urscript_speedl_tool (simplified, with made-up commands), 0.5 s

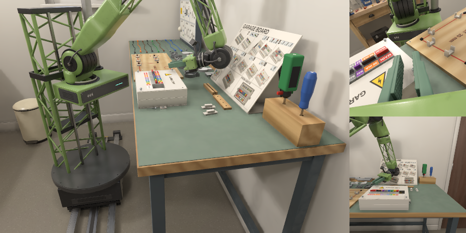R -26 282 1095, -92 23 32, 33 -1 94, 18. Base. Camera 377, 0 45 90, 100 0 0

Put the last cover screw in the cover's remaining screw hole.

speedl(in_tool([0.075, -0.159, 0.025, 0.08, -0.42, -0.65]), a=5)
rq_move(189)
set_base([0.000, 0.000, 0.000])
